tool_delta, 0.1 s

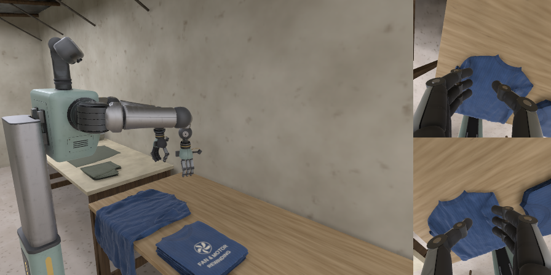R -116 556 1391, 0 100 0, 38 0 -92, 36, tips 0 -27 145, 23 26 147, 0 26 147, -23 26 147. L -297 555 1615, 2 100 0, 88 -1 -48, 35, tips 0 27 145, 23 -26 146, 0 -25 146, -23 -26 146. Base. Camera 804, 0 24 97, 100 -1 0

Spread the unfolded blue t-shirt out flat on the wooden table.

R500500503500500500501t500500500i500500501m500500500r500500501 L499500503500500500501t500500501i500500500m500500500r500500500
